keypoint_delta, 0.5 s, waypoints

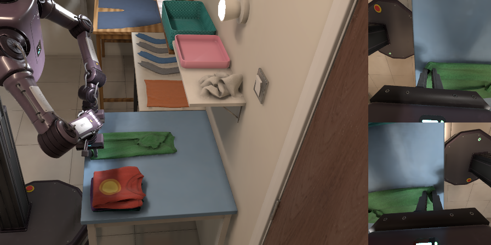R -282 1186 1195, 5 97 24, -99 8 -12, 12. L -299 1185 1312, 11 97 -21, 99 -8 15, 11. Base. Camera 1203, 6 63 77, 100 -9 0

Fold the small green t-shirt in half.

R505501501492501498507499500 L506501502492501498505500500 B500500500
